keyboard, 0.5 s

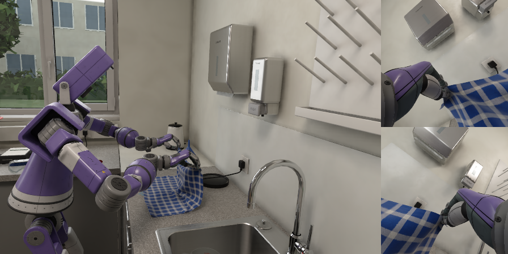R 43 411 1174, 78 59 22, 57 -81 16, 0, tips 13 42 125, 22 49 125, 3 48 126, -12 47 121. L -53 418 1506, 78 58 23, -56 81 -17, 0, tips 15 -41 125, 22 -52 126, 8 -48 126, -13 -47 122. Camera 1524, 1 19 98, 100 -4 0

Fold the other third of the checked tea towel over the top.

R> a41 r13 s14 L> a42 r13 s10 j1
